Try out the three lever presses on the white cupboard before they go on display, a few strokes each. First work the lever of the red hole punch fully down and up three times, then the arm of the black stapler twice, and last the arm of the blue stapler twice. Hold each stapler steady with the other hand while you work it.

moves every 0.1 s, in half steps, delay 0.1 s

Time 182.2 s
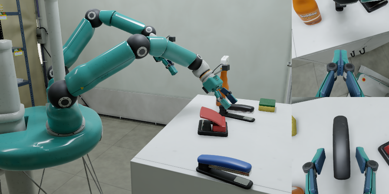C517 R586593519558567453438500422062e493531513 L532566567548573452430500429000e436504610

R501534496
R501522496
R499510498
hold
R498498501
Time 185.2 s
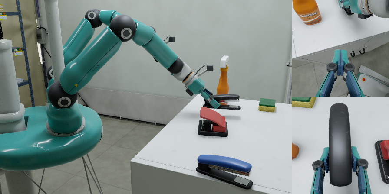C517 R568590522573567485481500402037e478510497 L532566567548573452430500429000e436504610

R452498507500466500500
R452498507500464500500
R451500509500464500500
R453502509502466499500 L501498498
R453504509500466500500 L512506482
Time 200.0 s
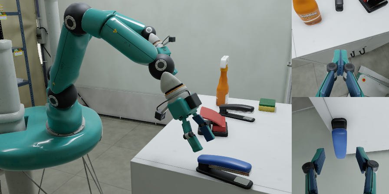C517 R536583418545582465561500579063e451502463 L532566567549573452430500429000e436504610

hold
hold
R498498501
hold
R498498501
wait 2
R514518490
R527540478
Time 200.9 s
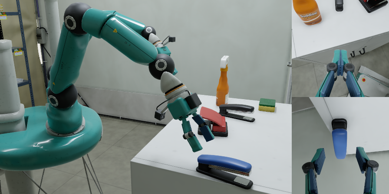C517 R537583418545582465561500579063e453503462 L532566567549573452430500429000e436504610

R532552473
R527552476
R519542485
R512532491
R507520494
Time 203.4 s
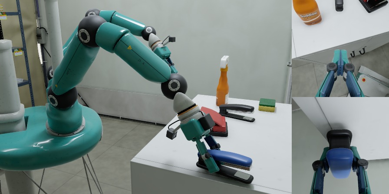C517 R545593412546582465561500579037e461510458 L532566567549573452430500429000e436504610

hold
hold
hold
R491468511500494500500
R484438523500484500500
R482422546499476498500
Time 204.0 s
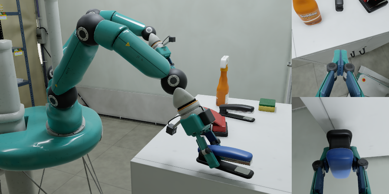C517 R544588413547582467558500581037e457506460 L532566567548573452430500429000e436504610

R482426569500470500500
R484438585500468500500
R487450597500466500500
R491462602500466500500
R492470606500466500500
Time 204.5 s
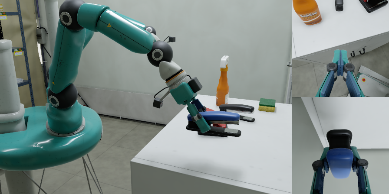C517 R540572435555582481533501595037e444497468 L532566567548573452430500429000e436504610

R492478608502464499500
R494484607502464501500
R495490609501466502500
R495494611500466500500
R497500609502466499500
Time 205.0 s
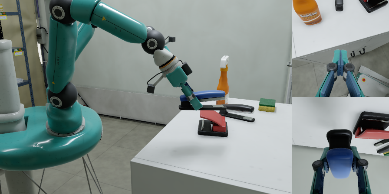C517 R538568464557582499501501600037e438494471 L532566567549573452430500429000e436504610

R498504608502466499500
R499510610502466499500
R499516610500466500500
R502522607500466500500
R502530605500466500500
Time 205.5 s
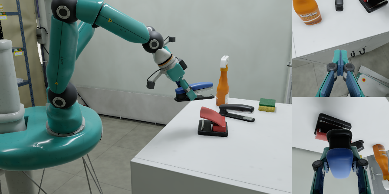C517 R538571493555582517470501595037e442494474 L532566567549573452430500429000e436504610

R505538600502466499500
R505548596502466499500 L501498496
R509560587502468499500 L512504482
R510570576500470500500 L525512464
R513578555500474500500 L539520444
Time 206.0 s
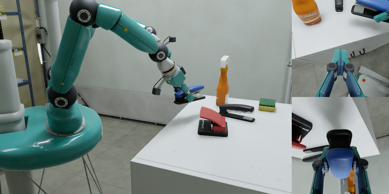C517 R540585519547582533442501581037e458499479 L534567565549573452430500429000e439506607

R513578532502480499500 L546524434
R508556512502490499500 L547526429
R501528502 L547526429
L546524432
R498500499 L545522436
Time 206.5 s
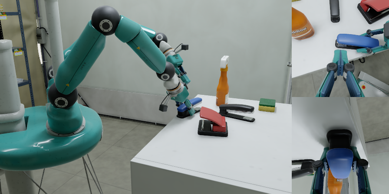C517 R542599525543582539433500574037e468504481 L547575547548573452430500429000e453518594

L536518449
L522510465
L510502485
hold
hold
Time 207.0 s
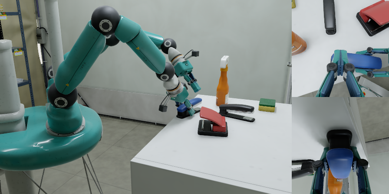C517 R542599525543582539433500574037e468504481 L554579537548573452430500429000e458525587

hold
L502516499
L504536499
L504546501500502500500
L503544503
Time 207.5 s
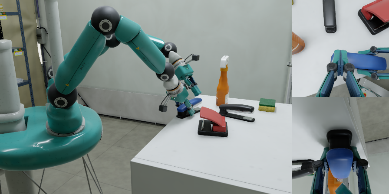C517 R542599525543582539433500574037e468504481 L555585537548573452429500429000e460528587

L502540501
L501544502
L500542500
L498542499
L498540499
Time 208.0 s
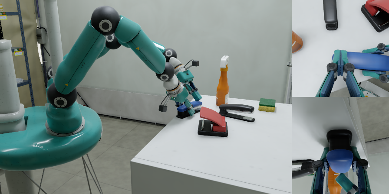C517 R542599525543582539433500574037e468504481 L555589538550571451429501429000e461529588

L497540497
hold
hold
L497518497
L497498497
L495480495
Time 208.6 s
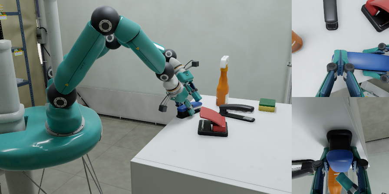C517 R542599525543581539433500574037e468504481 L555588537550571451429500429000e460529588

L495470495503500503500
L495478497
hold
L502514499
L505538503
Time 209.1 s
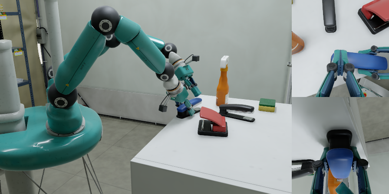C517 R542599525543582539433500574037e468504481 L554584537548573452429500429000e460527587

L503544503
L501544502
L500544500
L498542499
L498540499
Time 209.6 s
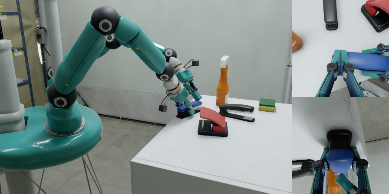C517 R542599525543582539433500574037e468504481 L555589537550571451430501429000e461529588

hold
L498520499
L497498497
L495476495
L495464495
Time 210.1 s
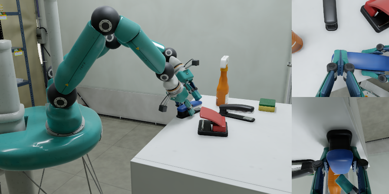C517 R542599525543582539433500574037e468504481 L555587537549572451429500429000e460528588

L497460497
L499454498
L498470501
hold
hold
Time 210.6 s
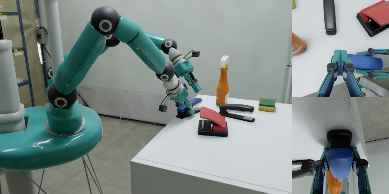C517 R542599525543582539433500574037e468504481 L554578537548573452429500429000e459526587

hold
R497476497498502501500 L491478511500500500540
R494448491498506501500 L480456526500500500540
R488420472500516500500 L465440545500500500540
R482410451502524499500 L455436556500500500540
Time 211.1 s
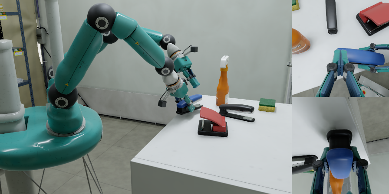C517 R541590522544582536437500578037e461500479 L551571542548573452429500429004e454519591

R485416429501530498500 L451440563500500500540
R489430414500534500500 L449452566500500500540
R492444403500534500500 L456472560500500500540
R494454396500534500500 L468490544501500502537
R497466389500536500500 L483498521
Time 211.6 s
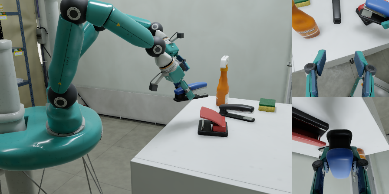C517 R538573499553582521463500593037e443494474 L539561558549573452430500429072e442507603

R498474387500536500500
R498480387500536500500
R500486386498536501500
R502492385498536499500
R502498385499536498500
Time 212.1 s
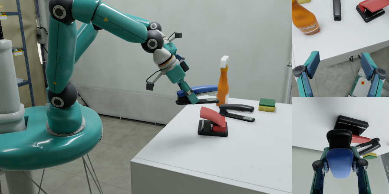C517 R538569468557582502496500600037e438494471 L538561559548573452430500429081e441507604

R504504385500536500500
R504510387500534500500
R505520389500534500500
R507526388498536499500
R510534392498536499500
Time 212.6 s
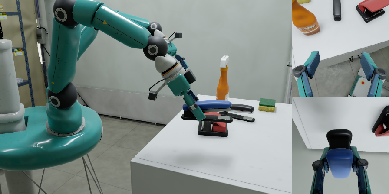C517 R539573438555582484528500596037e444497467 L538561559548573452430500429081e441507604

R509544396500536500500
R512558406500534500500
R515568417498532499500
R516580438498528499500
R516584458499522498500
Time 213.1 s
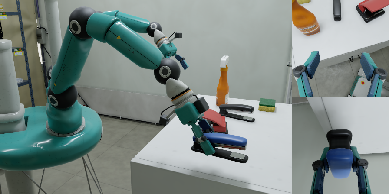C517 R543590414548582468555500583037e458508459 L538561559548573452430500429080e441507604

R509562481500514500500
R503532495
hold
hold
hold
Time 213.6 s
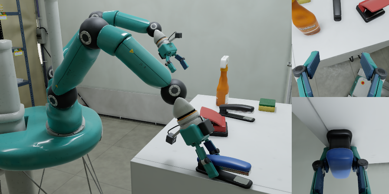C517 R544599412546582465560500580037e463512457 L538561559548573452430500429080e441507604

hold
R500500500500500500525
hold
hold
hold
hold
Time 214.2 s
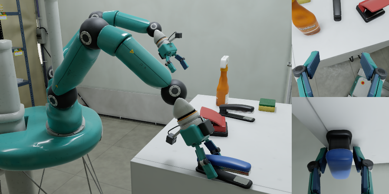C517 R544600412545582465560500580062e463512457 L538561559548573452430500429080e441507604

hold
R496490501
R491474505
R482456511
R474440518
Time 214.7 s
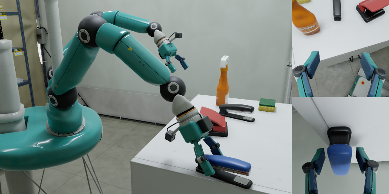C517 R543595413546582465561500580063e460509458 L538561559548573452430500429081e441507604

R469432523
R469428523
R476424517500500500517
R486416510
R495420504
